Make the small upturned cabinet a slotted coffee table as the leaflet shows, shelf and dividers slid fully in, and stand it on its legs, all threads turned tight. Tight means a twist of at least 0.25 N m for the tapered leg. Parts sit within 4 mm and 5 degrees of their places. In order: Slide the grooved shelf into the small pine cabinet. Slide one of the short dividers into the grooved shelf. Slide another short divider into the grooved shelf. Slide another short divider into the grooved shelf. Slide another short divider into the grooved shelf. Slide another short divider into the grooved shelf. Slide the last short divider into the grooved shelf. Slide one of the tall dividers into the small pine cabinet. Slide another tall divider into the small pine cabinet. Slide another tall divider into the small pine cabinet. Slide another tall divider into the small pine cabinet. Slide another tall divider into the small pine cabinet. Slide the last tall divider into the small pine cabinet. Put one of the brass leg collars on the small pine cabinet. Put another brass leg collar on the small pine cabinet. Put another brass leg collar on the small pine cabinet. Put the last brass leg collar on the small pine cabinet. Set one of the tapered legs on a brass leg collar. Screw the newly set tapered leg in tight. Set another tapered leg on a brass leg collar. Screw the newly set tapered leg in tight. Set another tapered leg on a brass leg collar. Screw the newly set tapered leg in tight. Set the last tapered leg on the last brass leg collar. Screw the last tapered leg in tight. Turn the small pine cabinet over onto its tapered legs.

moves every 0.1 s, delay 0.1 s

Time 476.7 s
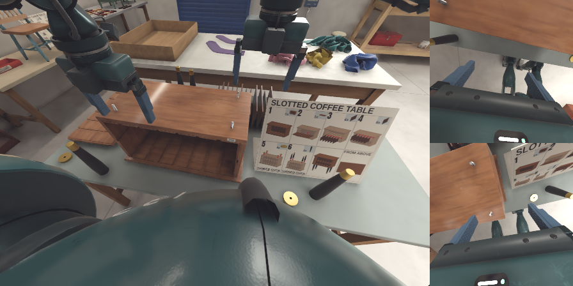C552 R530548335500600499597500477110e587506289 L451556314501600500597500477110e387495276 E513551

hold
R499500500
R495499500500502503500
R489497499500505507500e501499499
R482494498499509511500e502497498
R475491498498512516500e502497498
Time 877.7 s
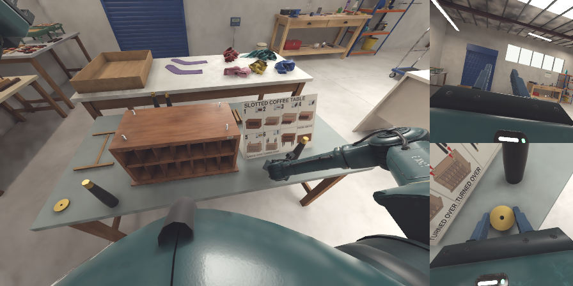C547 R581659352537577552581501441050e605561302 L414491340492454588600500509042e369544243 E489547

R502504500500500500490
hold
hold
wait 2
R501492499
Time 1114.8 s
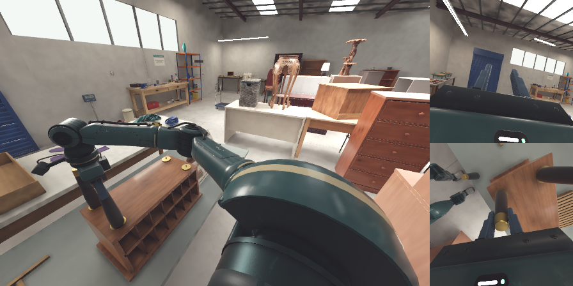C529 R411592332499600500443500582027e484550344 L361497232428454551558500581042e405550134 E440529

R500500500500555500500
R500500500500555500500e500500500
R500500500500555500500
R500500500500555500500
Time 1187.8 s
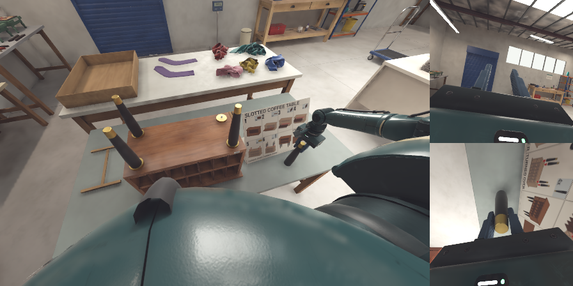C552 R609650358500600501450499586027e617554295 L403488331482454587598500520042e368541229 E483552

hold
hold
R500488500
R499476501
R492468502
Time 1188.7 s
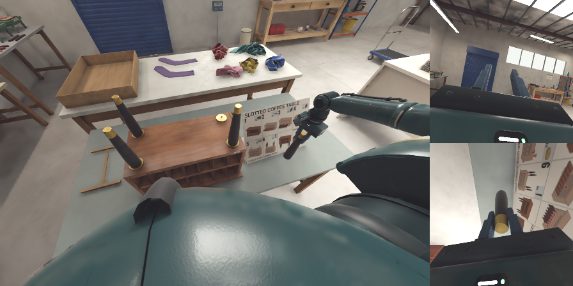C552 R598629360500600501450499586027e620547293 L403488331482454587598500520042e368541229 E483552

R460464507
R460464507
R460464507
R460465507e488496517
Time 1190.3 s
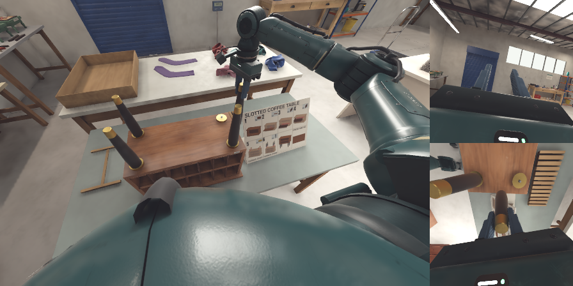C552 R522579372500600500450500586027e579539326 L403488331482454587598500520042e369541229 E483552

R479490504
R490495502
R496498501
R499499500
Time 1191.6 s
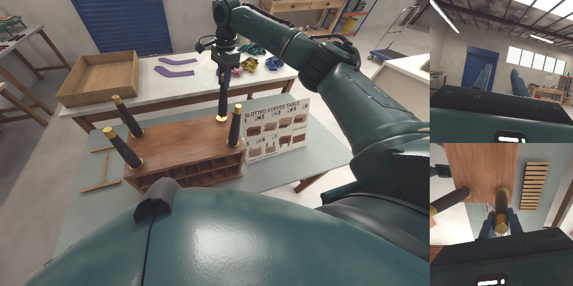C552 R510578383500600500450500586027e560536330 L403488331482454587598500520042e369541229 E483552

hold
R500500501
hold
hold
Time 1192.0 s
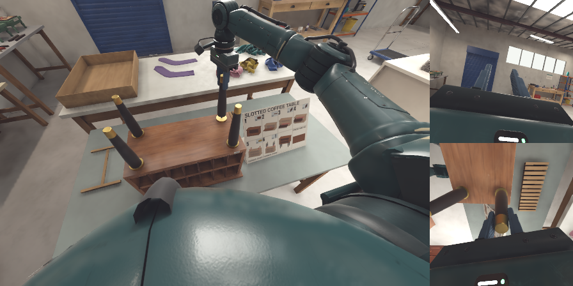C552 R509579384500600500450500586027e560537330 L403488331482454587598500520042e368541229 E483552

hold
R500500500
R501502500
R501504501
R500505501
R500505500
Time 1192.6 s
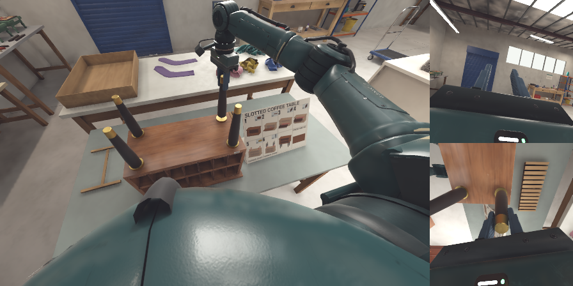C552 R510581384500600500450500586027e560537330 L403488331482454587598500520042e368541229 E483552

R500505500
R500505500
R500500500
hold
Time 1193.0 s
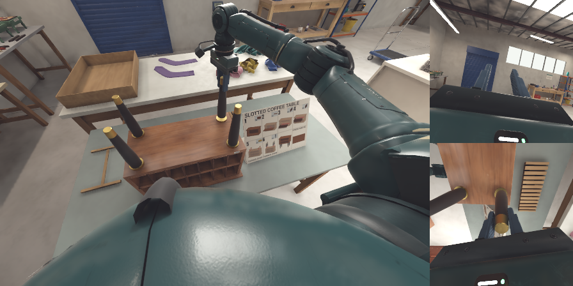C552 R510581384500600500450500586027e560538330 L403488331482454587598500520042e368541229 E483552

hold
hold
hold
hold
R500497500
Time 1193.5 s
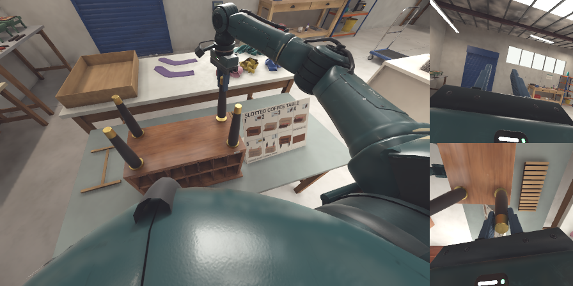C552 R510581384500600500450500586027e560538330 L403488331482454587598500520042e368541229 E483552

R500494500
R500494500
hold
hold
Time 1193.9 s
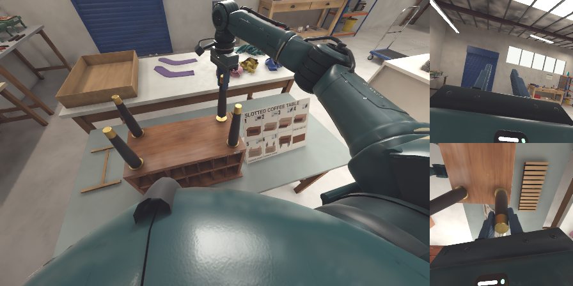C552 R510580384500600500450500586027e560537330 L403488331482454587598500520042e368541229 E483552

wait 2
R500501500
R500503499
R500504499
R500504500
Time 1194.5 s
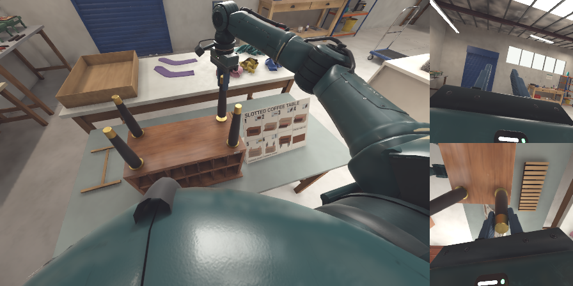C552 R510581384500600500450500586027e560538330 L403488331482454587598500520042e368541229 E483552

R500505500
R500506500
R500506500
R500505500
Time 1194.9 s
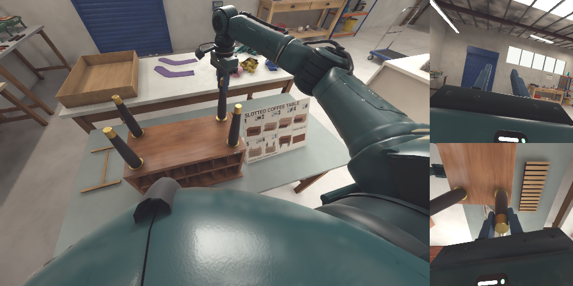C552 R510583384500600500450500586027e560539330 L403488331482454587598500520042e368541229 E483552

R500500500500500500500
R500500501
hold
hold
hold
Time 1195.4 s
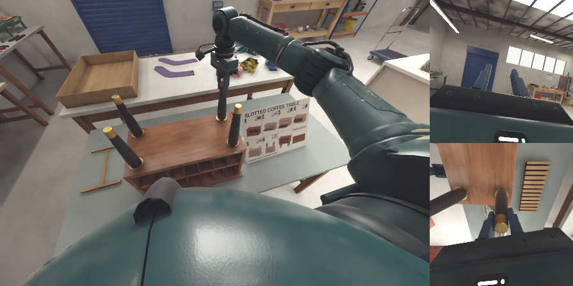C552 R510583384500600500450500586027e560539330 L403488331482454587598500520042e368541229 E483552

hold
R500498501501500501500
R500496501
hold
R499496501501500500500
hold
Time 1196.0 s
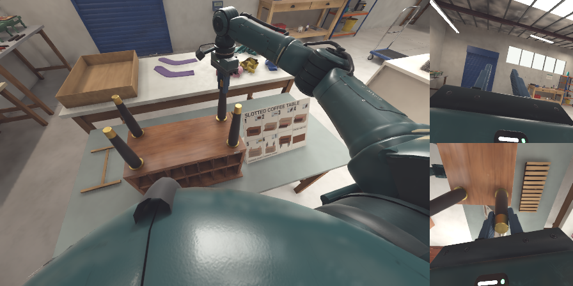C552 R510583384499600500450500586027e560539329 L403488331482454587598500520042e368541229 E483552

hold
hold
R500499501
R500497501
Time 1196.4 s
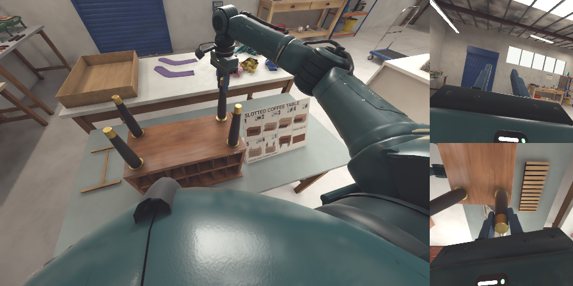C552 R510583384500600500450500586027e560539330 L403488331482454587598500520042e368541229 E483552

R500494501
R500492500
R500492500
R500494500
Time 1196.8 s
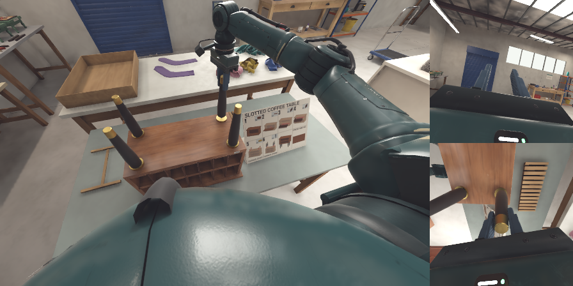C552 R510580384499600501450499586027e560537330 L403488331482454587598500520042e368541229 E483552

R500496500
hold
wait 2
R500501500
R499503499
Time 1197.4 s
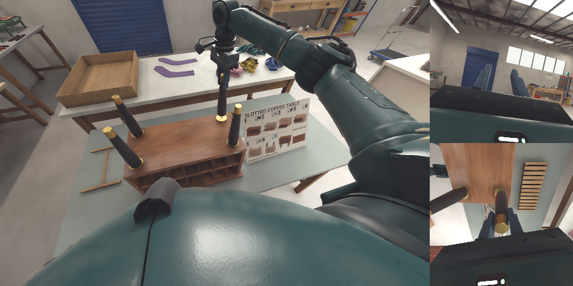C552 R510579384499600501450499586027e560537330 L403488331482454587598500520042e368541229 E483552

R499504499
R500504500
R500505500
R500505500
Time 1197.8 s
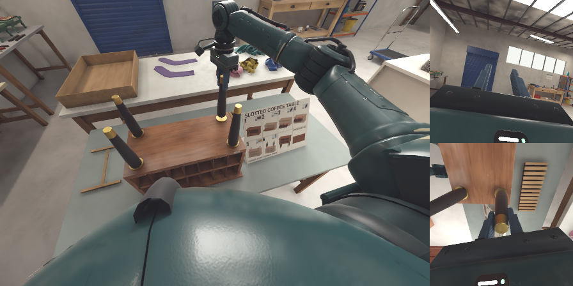C552 R509581384499600501450499586027e560538330 L403488331482454587598500520042e368541229 E483552

R500505499
R500505499
R500500500
hold
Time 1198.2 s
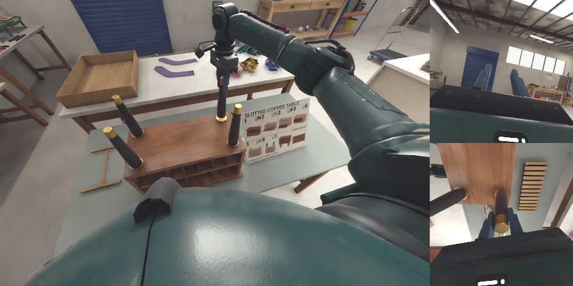C552 R509581384499600501450499586027e560539330 L403488331482454587598500520042e368541230 E483552

hold
hold
hold
hold
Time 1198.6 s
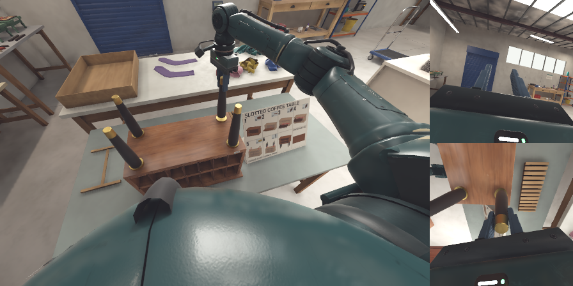C552 R509581384499600501450499586027e560538330 L403488331482454587598500520042e368541229 E483552

R500498500499500500500
R500496500
hold
hold
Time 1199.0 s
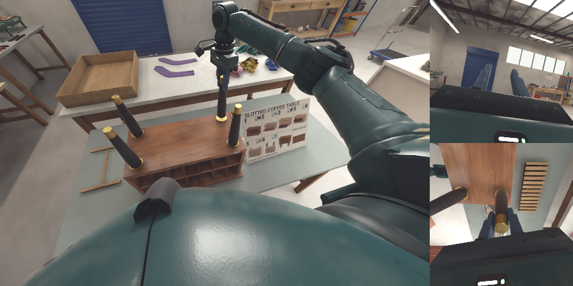C552 R509581384500600500450500586027e560538330 L403488331482454587598500520042e369541229 E483552

hold
R500497500501500500500
R500495499
R500495500
hold
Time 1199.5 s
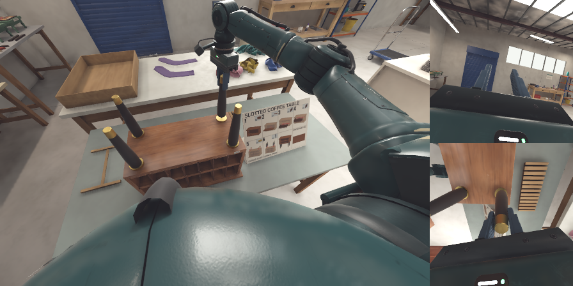C552 R509579384500600501450499586027e560537330 L403488331482454587598500520042e368541229 E483552

hold
hold
R501500499
R502501499
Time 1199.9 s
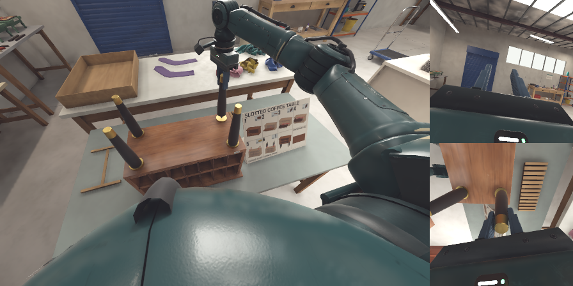C552 R509579384500600501450499586027e560537330 L403488331482454587598500520042e368541229 E483552

R502503499
R501504500
R501505500
R500505500
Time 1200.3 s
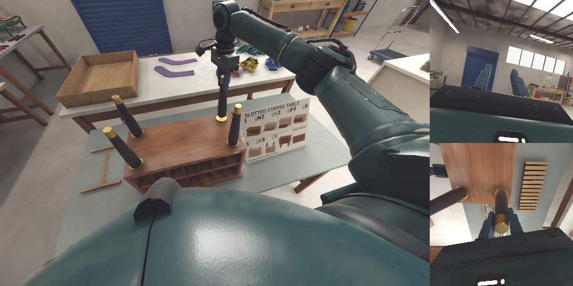C552 R510581384499600501450499586027e561538330 L403488331482454587598500520042e368541229 E483552

R500505500
R500505500
R500500500
hold
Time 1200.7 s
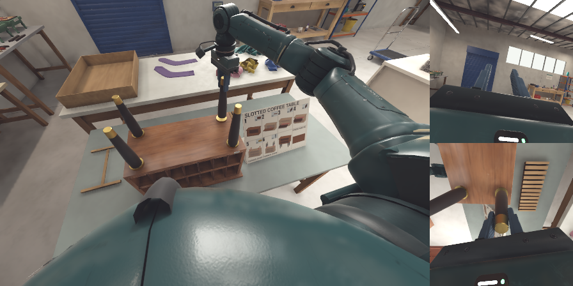C552 R510581384500600501450499586027e561539330 L403488331482454587598500520042e368541229 E483552

hold
hold
hold
hold
R500498500
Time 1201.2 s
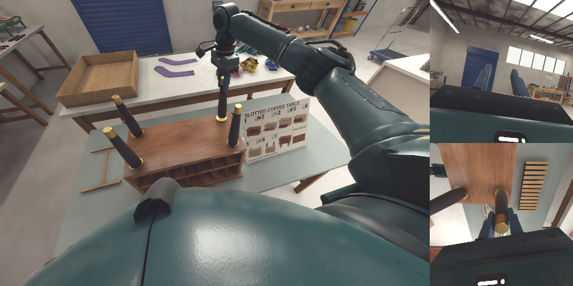C552 R510581384500600501450499586027e561539330 L403488331482454587598500520042e368541229 E483552

R500496500
hold
hold
hold
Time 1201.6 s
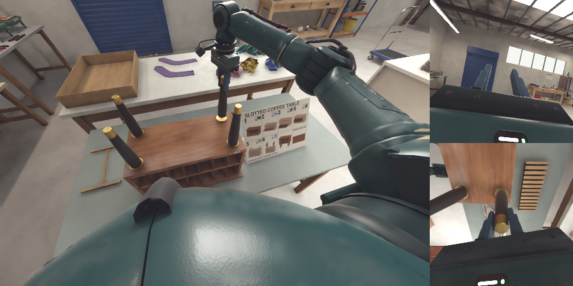C552 R510580384500600501450499586027e561538330 L403488331482454587598500520042e368541229 E483552

R500497500
R500495500
R500495500
hold
hold
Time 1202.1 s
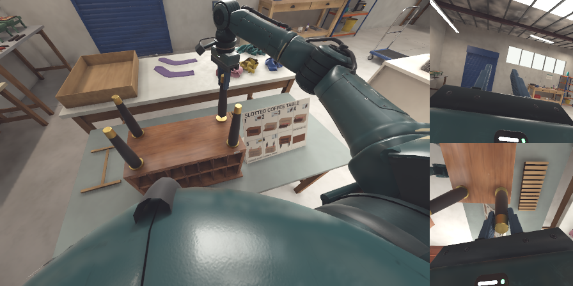C552 R510579384500600501450499586027e561538330 L403488331482454587598500520042e368541229 E483552

hold
R499500499
R498502499
R498503499
R499504499
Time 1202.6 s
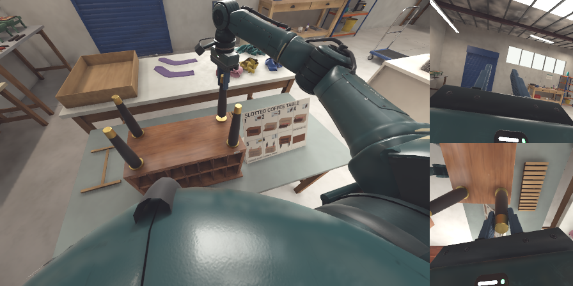C552 R510580383500600501450499586027e561538330 L403488331482454587598500520042e368541229 E483552

R500505499
R500505500
R500504500
R500505500
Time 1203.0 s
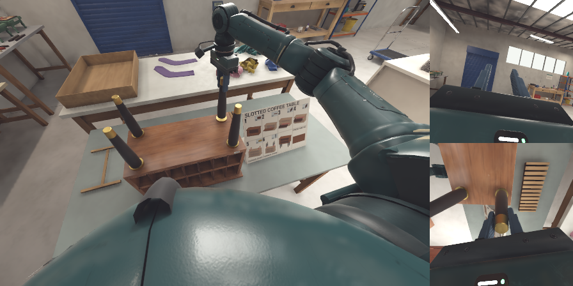C552 R509581383500600501450499586027e561539330 L403488331482454587598500520042e368541229 E483552

R500500500
hold
hold
hold
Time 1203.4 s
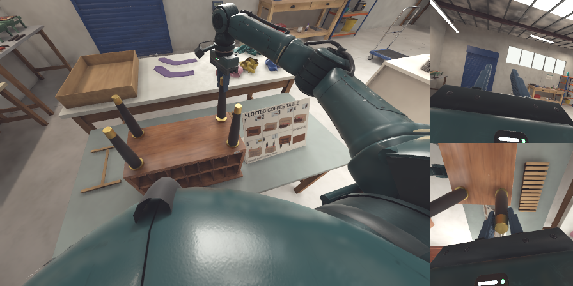C552 R509581383500600501450499586027e561539330 L403488331482454587598500520042e368541229 E483552

hold
hold
R500498501
R500496500
R500496500501500500500
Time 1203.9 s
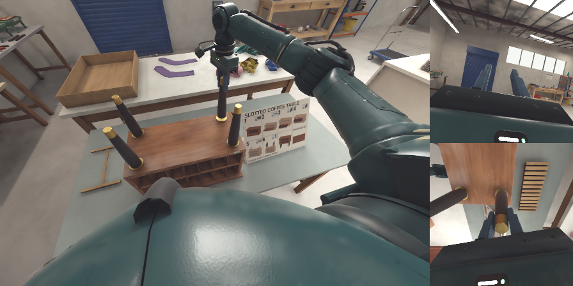C552 R509581383500600501450499586027e561539329 L403488331482454587598500520042e368541229 E483552

hold
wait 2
R500498500
R500496500499500500500
R499496500
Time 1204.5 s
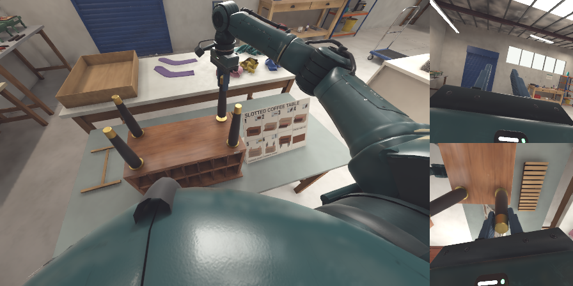C552 R510580383500600501450499586027e561538330 L403488331482454587598500520042e368541229 E483552

R499497500
hold
hold
hold
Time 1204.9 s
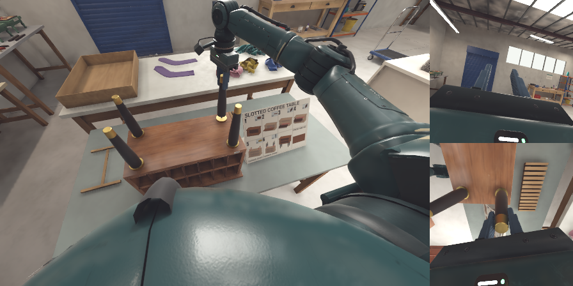C552 R509579383500600501450499586027e560538330 L403488331482454587598500520042e368541229 E483552

R501501501
R501502502
R501503502
R500504501
R500505501
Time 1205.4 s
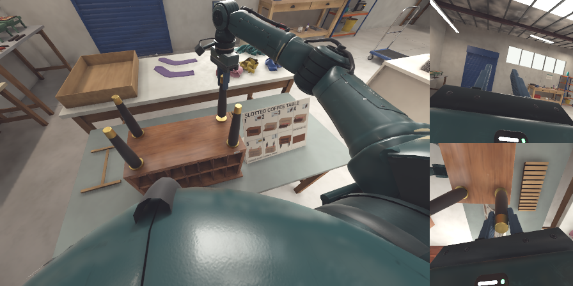C552 R510580384500600501450499586027e560538330 L403488331482454587598500520042e368541229 E483552

R500505500
R500504500
R500500500
hold
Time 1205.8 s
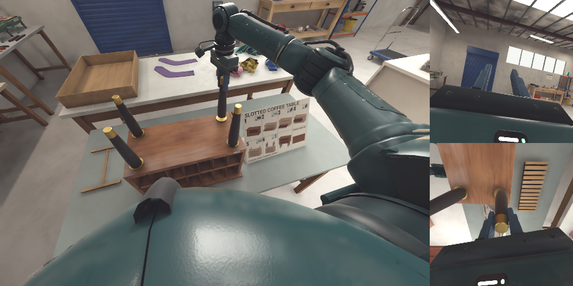C552 R510581384500600501450499586027e560539330 L403488331482454587598500520042e368541229 E483552

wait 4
R500499500
R500498500
R500496500
hold
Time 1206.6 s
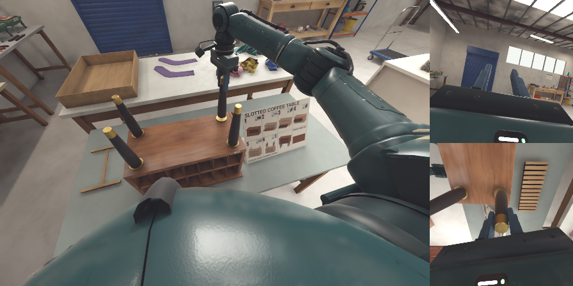C552 R510581384500600501450499586027e560539330 L403488331482454587598500520042e368541229 E483552

hold
hold
R500498500
R500496500
R499495500
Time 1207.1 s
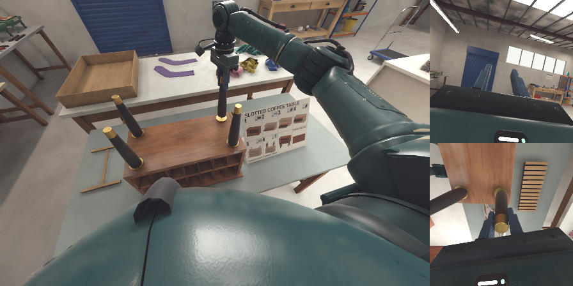C552 R510580384500600501450499586027e560538330 L403488331482454587598500520042e368541229 E483552

hold
hold
hold
R500500499
R498500497
